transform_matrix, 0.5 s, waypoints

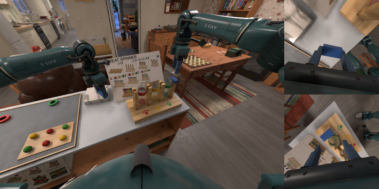R 590 -182 1104, 0 0 -100, -100 6 0, 63. L 477 205 1024, 1 -2 -100, -67 -74 1, 50. Base. Camera 113 0 1347, 74 0 -67, 0 -100 0
right matrix: -0.057 -0.998 -0.001 0.590 -0.998 0.057 0.000 -0.182 0.000 0.001 -1.000 1.104; gripper: 0.063
left matrix: 0.743 -0.669 0.009 0.477 -0.669 -0.743 -0.019 0.205 0.020 0.009 -1.000 1.024; gripper: 0.050
base: 0.000 0.000 0.000

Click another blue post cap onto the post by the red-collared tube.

right matrix: -0.350 -0.937 -0.008 0.582 -0.937 0.350 -0.002 -0.174 0.005 0.006 -1.000 1.140
left matrix: 0.438 -0.899 0.005 0.496 -0.899 -0.438 -0.023 0.065 0.022 0.005 -1.000 1.072; gripper: 0.041
